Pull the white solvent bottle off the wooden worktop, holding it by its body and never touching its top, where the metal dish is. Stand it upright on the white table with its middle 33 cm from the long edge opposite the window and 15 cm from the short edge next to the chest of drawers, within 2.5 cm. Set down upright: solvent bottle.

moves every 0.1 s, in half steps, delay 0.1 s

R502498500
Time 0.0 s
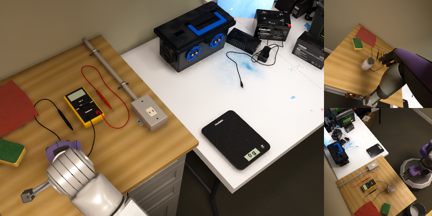C555 R447707346500600500458500591093t515490622i521603619m504605623r487605619l472601598e479671310

R505500505498500502500
R508502513497502506500
R512508527496502513500
R513514539495504521500
R517522552492506527500
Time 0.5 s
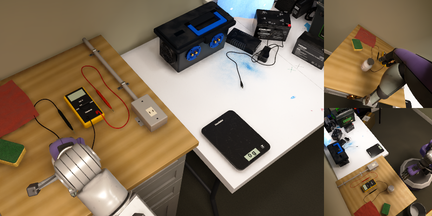C555 R448709351493600497459499591093t515490622i521603619m504605623r487605619l472601598e482673315

R521530562488508532500
R523538567487508536500
R522542570487508536500
R522548570489508538500
R520552568489508536500
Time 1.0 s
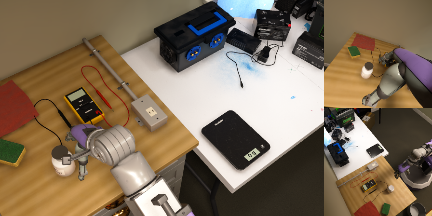C555 R451718367464593488465499594093t515490622i521603619m504605623r487605619l472601598e495685330

R518558568489508536500
R516562569489508536500
R515566567489508536500
R515570563489508536500
R512566557490506532500
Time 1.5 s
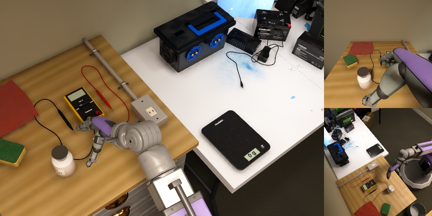C555 R453733383438576482471499596093t515490622i521603619m504605623r487605619l472602598e506705345

R511558547491506525500
R507544535493506519500
R505530522496504513500
R504516512499502508500
R503506506
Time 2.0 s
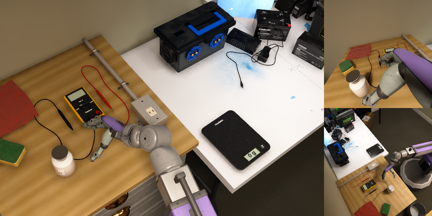C555 R454743391426564480474500597093t515490622i521603619m504605623r487605619l472602598e511717352

hold
hold
R502498498
hold
hold
R504496497
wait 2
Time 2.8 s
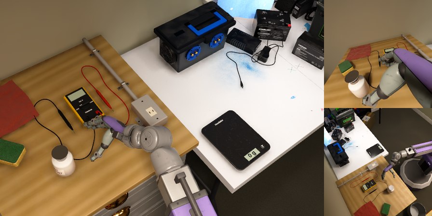C555 R454743391426564481475500597093t515490622i521603619m504605623r487605619l472602598e511718352

hold
R494504497
R485512494t500502500i500499501m500498500r500498500l500499501
R472522488t500503500m500499500r500497500
R460532485t500509502i500496502m500497501r500495500l500497502
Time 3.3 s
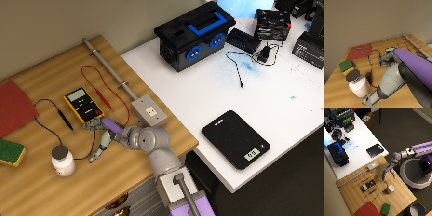C555 R452745390426564481474500597093t515491622i521603619m504604623r488604620l472601599e510719351

R447542481t500502500i500498501m500497500r500498500l500498501
R439550480t500503499i500496501m500496499r500496500l500497502
R441548480t500501499i500496501m500497499r500496500l500497501
R447542483t500503500m500495500r500496500l500496502
R460534485t500504500i500499500m500494500r500496500l500498501
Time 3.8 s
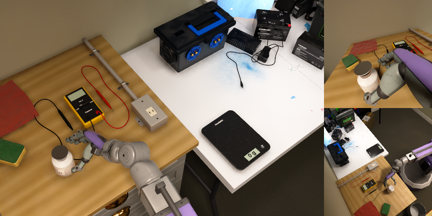C555 R439756386426564481474500597086t515497622i521597621m504599622r488597620l472596601e499727348

R466528489t500505500i500498501m500494501r500496500
R479518493t500504500i500496501m500495500r500496500l500498501
R487512496t500501500i500494501m500499500l501497501
R495504497t500507501i500492502m500499500
Rt500502500i500499501m500499500
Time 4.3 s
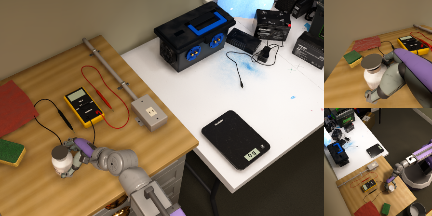C555 R432762384426564481475500597075t515502622i521591622m504592623r488592620l472592603e493733346

Ri500501500l500499500
Rl500499501
Rl500498501
Rl500499501
Rl500501500
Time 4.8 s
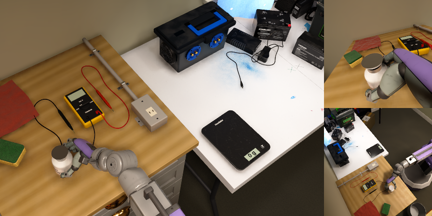C555 R432762384426564481475500597072t515504622i521591622m504591623r488592620l472591604e492733346

R502498502
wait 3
Rt500502500i500498500m500498500r500499500l500499501
Rt500505500i500495501m500495500r500496500l500496501
Ri500494500m500495500
Ri500494500m500495500r500496500l500498501
Rt500502500i500501500m500495500r500496500l500501500
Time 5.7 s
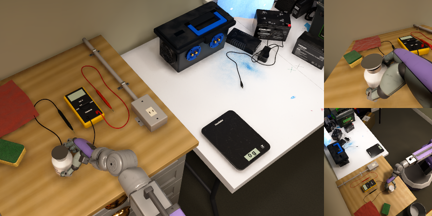C555 R432762384426564481475500597064t515508622i521586623m504587623r488589620l472588604e492733346

Rt500502500m500495500r500496500l500501500
Rt500502500m500495500r500496500l500497501
Rt499500500m500499500r500495500l500495501
Rt500509499i500495500m500498499l500494502
Rt501519497i500489500m500496499
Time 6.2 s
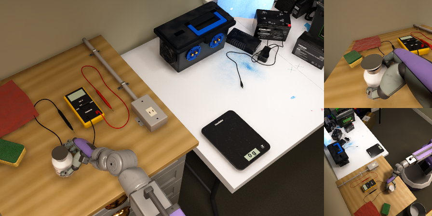C555 R432762384426564481475500597061t515509622i521587623m504583623r488582620l472585606e492733346

R504496499t502524496i499487500m500493499
R504488499t501522496i499490500m500492499r500496499
R504476499t501524496i500488500m500489499l500497501
R504456501t501524495
R506438503
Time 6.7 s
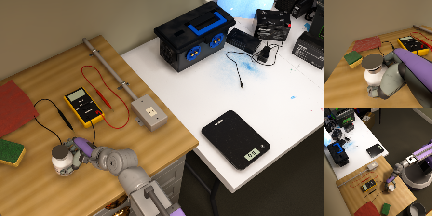C555 R432759384426564481474500597055t515512622i521582623m504582623r488580619l472580607e492730346

R513428508
R520434511
R520450511
R515468508
R509484505
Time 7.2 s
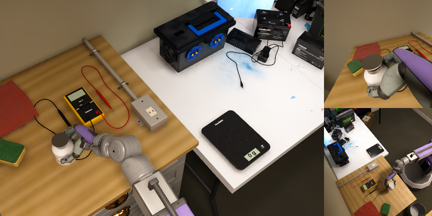C555 R435745386426564481475500597055t515512622i521582623m504582623r488580619l472579607e495719349

hold
hold
hold
R513494506
R524490515500502500500
R544484528500504500500
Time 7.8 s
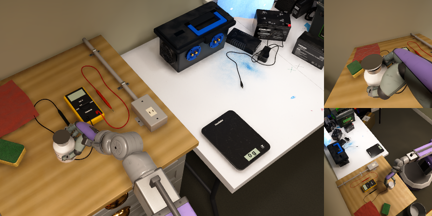C555 R436744387426564481475500597055t515512622i521582623m504582623r488580619l472579607e497718350

R558480538500506500500
R578478554500508500500
R589480562500510500500
R601480571500512500500
R603482571500512500500
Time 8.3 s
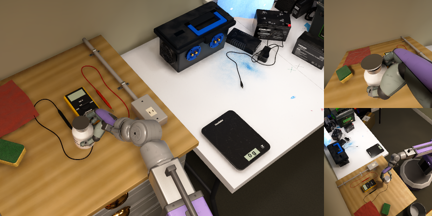C555 R453740400425564485481500598055t515512622i521582623m504582623r488580619l472579607e510714359

R603484571500512500500
R601488571500510500500
R601490571500510500500
R601492571500510500500
R603496571500512500500
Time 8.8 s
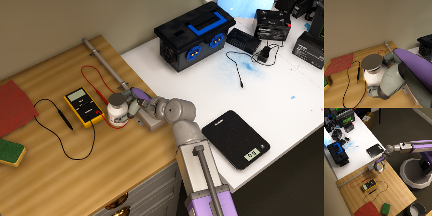C555 R477737418423564492489500599055t515512622i521582623m504582623r488580619l472579607e528712372

R601498573500512500500
R601502573500512500500
R601504571502512498500
R600508569502512498500
R600510569500512500500
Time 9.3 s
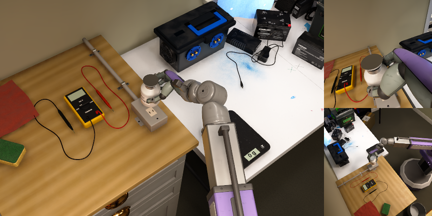C555 R499738434423564498498500600055t515512622i521582623m504582623r488580619l472579607e543712383

R598516569500510500500
R598522567500510500500
R598528567502512500500
R596534567500512500500
R590546564500512498500
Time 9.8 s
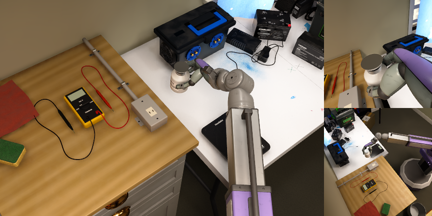C555 R524743452423564505507500600055t515512622i521582623m504582623r488580619l472579607e561716397

R585554561500512498500
R580568554502512500500
R574580550502512500500
R562596540500510500500
R547600532500510498500
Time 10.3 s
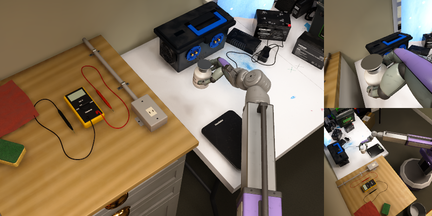C555 R546760469424564513517500599055t515512622i521582623m504582623r488580619l472579607e578734410

R536606523500508498500
R525608517
R517602508
R511588505
R506572499
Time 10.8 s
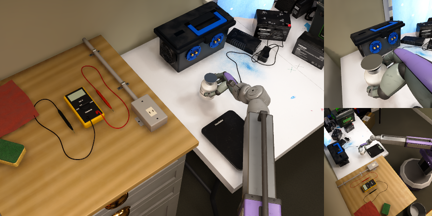C555 R552784474425564516521500598055t515512622i521582623m504582623r488580619l472579607e582752414

R502558500
R502540498
R500526498
R500510498
hold
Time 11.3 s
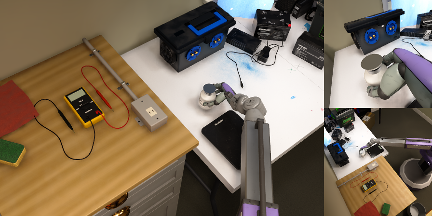C555 R553799474425564516521500598055t515512622i521582623m504582623r488580619l472579607e583765414

hold
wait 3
R499494496
hold
hold
hold
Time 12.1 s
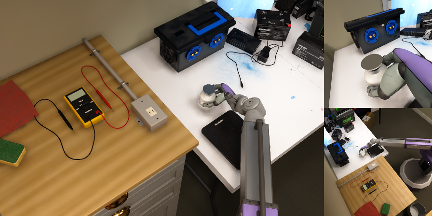C555 R553799474425564516521500598055t515512622i521582623m504582623r488580619l472579607e583764414

hold
R500502498
R500506498
R500510498
R500510498
R500510498
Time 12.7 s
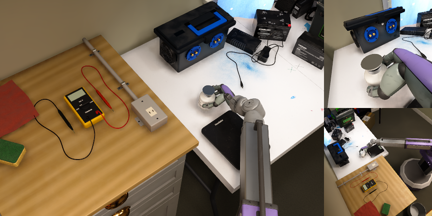C555 R553800474425564516521500598055t516512622i521582623m504582623r488580619l472579607e582766414

R500496498
hold
hold
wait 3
R502498500t500518497i499493500m501493499r500498500
R502500500t500505500i500498500m500498500r500499500
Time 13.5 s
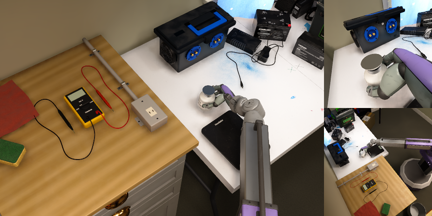C555 R553800474425564516521500598055t516512623i521582623m504582623r488580619l472579607e582766414

Rt500499500i500501500m500501500r500501500
R500500498l500501500
Ri500501500m500501500r500502500l500502500
Rt499500500i500501500m500501500
Rt499497500i500503500m500504500r500504500l500504499
R500496498t499492499i500508499m500507500r500509500l500508498
R506490497t499490499i500510498m500509500r500511500l500511497
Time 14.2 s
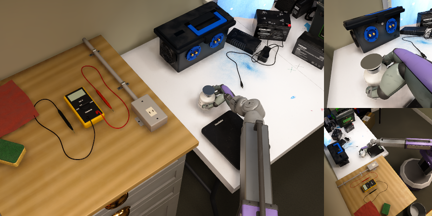C555 R553801474425564516521500598061t516509623i521586623m504585623r488583619l472581607e583766414

R516482496t500490499i500511497m500510499r500512500l500512495
R529472492t500491500i500510497m500510500r500509501l500510496
R541462488t500491500i500508498m500511500r500508501l500509495
R557448486r500509500
R567440485
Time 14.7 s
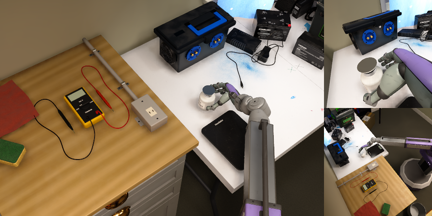C555 R559795473425564516521500598093t515492622i521603619m504602623r487601620l472599600e589760412

R569440484
R561446486
R545458488
R529472492
R514486496
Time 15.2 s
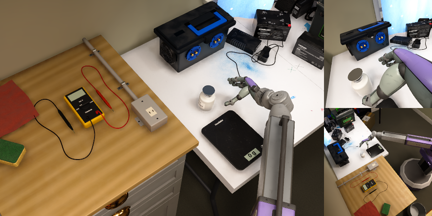C555 R573783470425564516521500598093t515490622i521603619m504605623r487606619l472601599e600751410

hold
R500498498
hold
hold
hold
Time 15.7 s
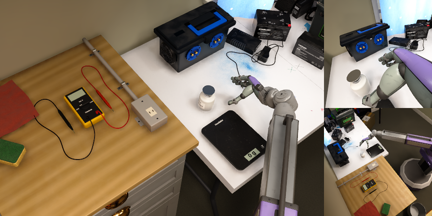C555 R575782470425564516521500598093t515490622i521603619m504605623r487606619l472601599e601750410

hold
hold
hold
hold
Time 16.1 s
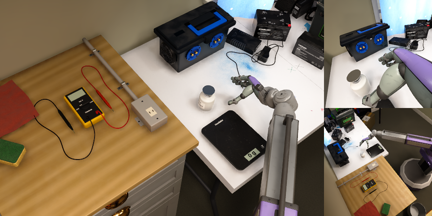C555 R575782470425564516521500598093t515490622i521603619m504605623r487606619l472601599e601750410

hold
hold
hold
hold
hold
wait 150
done
